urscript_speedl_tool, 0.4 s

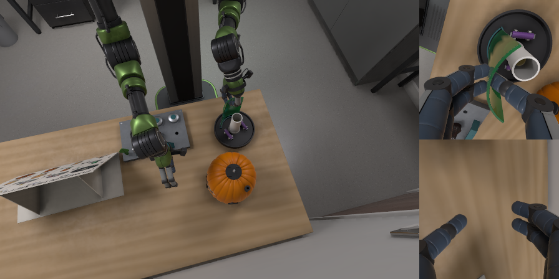R -133 834 170, 19 85 -49, 9 -51 -85, 54, tips 0 -36 145, 12 35 146, -12 35 146. L 85 784 461, -3 100 1, 56 2 -83, 0, tips 0 7 146, 12 -7 146, -12 -7 146. Base. Camera 959, 0 93 36, 100 -1 0

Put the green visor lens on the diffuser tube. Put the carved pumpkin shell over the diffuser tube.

speedl(in_tool([0.000, 0.000, 0.000, 0.00, 0.00, 0.00]), a=5) # right
rq_move(144) # right
set_thumb([0.000, 0.000, 0.000]) # right
set_index([0.000, 0.000, 0.000]) # right
set_middle([0.000, 0.000, 0.000]) # right
speedl(in_tool([-0.004, -0.001, 0.011, 0.00, 0.00, 0.00]), a=5) # left
rq_move(255) # left
set_thumb([0.000, 0.000, 0.000]) # left
set_index([0.000, 0.000, 0.000]) # left
set_middle([0.000, 0.000, 0.000]) # left
set_base([0.000, 0.000, 0.000])
